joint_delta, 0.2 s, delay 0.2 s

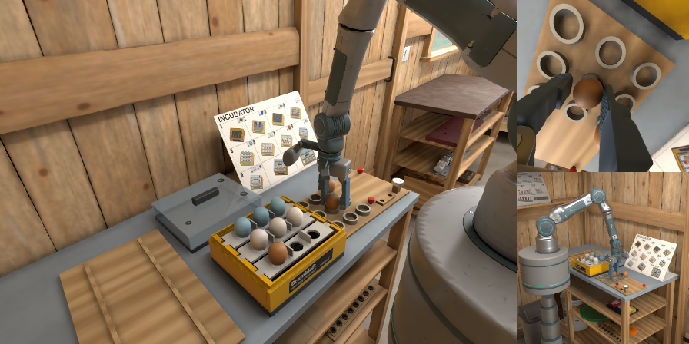R joints 1 58 107 -1 15 58, 533 -12 879, 0 0 -100, 86 52 -1, 49. Torso joints 375. Base. Camera -115 449 1420, 82 -30 -49, -37 -93 -5

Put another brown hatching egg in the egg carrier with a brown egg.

R499500503494493507490 B500500500
